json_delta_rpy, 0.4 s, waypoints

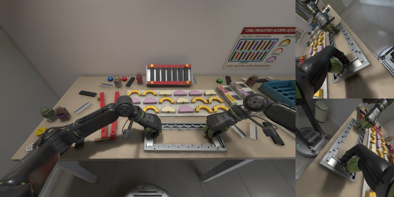R 353 -313 25, -3 -7 -100, -3 100 -7, 0, tips 15 40 124, 23 53 125, 6 52 125, -10 43 56, -22 42 51. L 358 -27 22, -1 -4 -100, 1 100 -4, 0, tips 15 -40 124, 24 -52 125, 7 -53 125, -10 -43 56, -22 -41 51. Base. Head 0 44. Camera 104 -2 514, 72 0 -70, 0 -100 0

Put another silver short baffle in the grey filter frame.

{"right": {"position": {"x": 0.9, "y": 0.1, "z": 14.9}, "grip": 0.12, "thumb": {"thumb_x": 0.0, "thumb_y": -7.3, "thumb_z": 0.4}, "index": {"index_x": 0.1, "index_y": 8.4, "index_z": 0.1}, "middle": {"middle_x": 0.0, "middle_y": 8.4, "middle_z": 0.2}, "ring": {"ring_x": 0.0, "ring_y": -1.0, "ring_z": 2.0}, "little": {"little_x": 0.7, "little_y": -0.9, "little_z": 0.7}}, "left": {"position": {"x": 0.1, "y": 0.3, "z": 16.5}, "grip": 0.12, "thumb": {"thumb_x": -0.2, "thumb_y": 7.8, "thumb_z": 0.4}, "index": {"index_x": 1.2, "index_y": -8.8, "index_z": 0.3}, "middle": {"middle_x": 0.1, "middle_y": -8.8, "middle_z": 0.4}, "ring": {"ring_x": 0.0, "ring_y": 1.0, "ring_z": 2.0}, "little": {"little_x": 0.0, "little_y": 1.0, "little_z": 1.0}}}
